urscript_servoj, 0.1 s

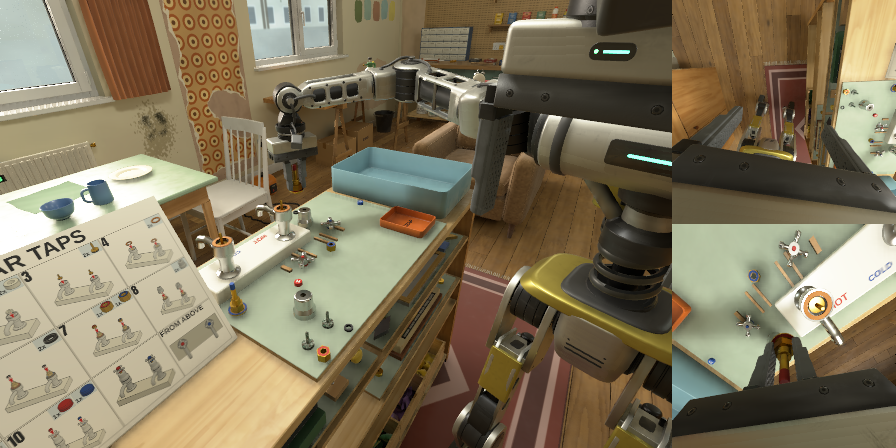R joints 71 111 -77 86 -84 86 -103, 224 -643 165, 0 -1 -100, 98 -19 0, 23. L joints 132 10 -101 78 -50 96 -114, 404 -1 390, 0 0 -100, 0 -100 0, 110. Torso joints 467. Base. Camera 649 60 513, -53 -68 -50, -78 63 -4
servoj([1.2435, 1.9288, -1.3441, 1.5046, -1.4596, 1.4978, -1.7916]) # right
rq_move(201) # right
servoj([2.2968, 0.1710, -1.7629, 1.3569, -0.8647, 1.6777, -1.9862]) # left
rq_move(0) # left
set_torso([0.467])
set_base([0.000, 0.000, 0.0000])

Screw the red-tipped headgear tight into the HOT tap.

servoj([1.2334, 1.8259, -1.2188, 1.4810, -1.4967, 1.6028, -1.7928]) # right
rq_move(255) # right
